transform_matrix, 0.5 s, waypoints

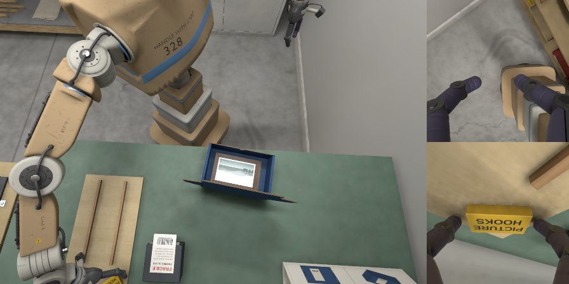R 326 -811 24, 46 -19 -87, 38 93 0, 88, tips 0 -53 146, 0 52 146. L 388 293 177, 21 -3 -98, -1 -100 3, 39, tips 0 28 146, 0 -28 146. Base. Camera 469 -400 824, -16 25 -96, 84 55 1
right matrix: -0.802 0.378 0.463 0.326 0.328 0.926 -0.187 -0.811 -0.500 0.002 -0.866 0.024; gripper: 0.088; thumb: 0.000 -0.053 0.146; index: 0.000 0.052 0.146
left matrix: 0.978 -0.011 0.209 0.388 -0.004 -0.999 -0.034 0.293 0.209 0.033 -0.977 0.177; gripper: 0.039; thumb: 0.000 0.028 0.146; index: 0.000 -0.028 0.146
base: 0.000 0.000 0.000

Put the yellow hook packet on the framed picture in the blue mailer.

right matrix: -0.802 0.379 0.461 0.324 0.328 0.926 -0.190 -0.811 -0.499 -0.001 -0.867 0.021; gripper: 0.076; thumb: 0.000 -0.047 0.146; index: 0.000 0.045 0.147
left matrix: 0.978 -0.011 0.208 0.387 -0.004 -0.999 -0.034 0.294 0.208 0.033 -0.977 0.177
base: 0.000 0.000 0.001
